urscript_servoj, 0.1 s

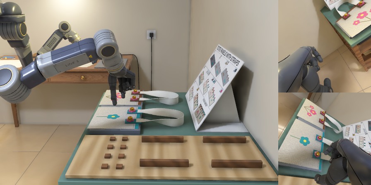R joints 28 71 -46 52 79 -90 -59, 618 -189 142, 1 0 -100, 29 96 0, 40, tips 15 9 124, 15 84 125, 6 43 74, -10 41 66, -21 39 60. L joints 87 38 -41 112 51 -102 -17, 375 439 128, 0 0 -100, -100 0 0, 30, tips 16 -16 107, 16 -78 108, 6 -44 74, -10 -40 66, -21 -39 60. Torso joints 531. Base. Camera 731 -1160 473, -4 95 -30, 100 4 -1
servoj([0.4943, 1.2475, -0.8063, 0.8988, 1.3773, -1.5723, -1.0362]) # right
rq_move(150) # right
set_thumb([0.015, 0.009, 0.124]) # right
set_index([0.015, 0.084, 0.125]) # right
set_middle([0.006, 0.043, 0.074]) # right
set_ring([-0.010, 0.041, 0.066]) # right
set_little([-0.021, 0.039, 0.060]) # right
servoj([1.5107, 0.6629, -0.7076, 1.9547, 0.8896, -1.7765, -0.3012]) # left
rq_move(176) # left
set_thumb([0.016, -0.016, 0.107]) # left
set_index([0.016, -0.078, 0.108]) # left
set_middle([0.006, -0.044, 0.074]) # left
set_ring([-0.010, -0.040, 0.066]) # left
set_little([-0.021, -0.039, 0.060]) # left
set_torso([0.531])
set_base([0.000, 0.000, 0.0000])

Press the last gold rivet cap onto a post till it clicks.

servoj([0.4872, 1.2581, -0.8042, 0.8720, 1.3871, -1.5913, -1.0668]) # right
set_index([0.015, 0.085, 0.125]) # right
set_ring([-0.010, 0.041, 0.065]) # right
set_little([-0.021, 0.039, 0.059]) # right
rq_move(175) # left
set_thumb([0.016, -0.015, 0.107]) # left
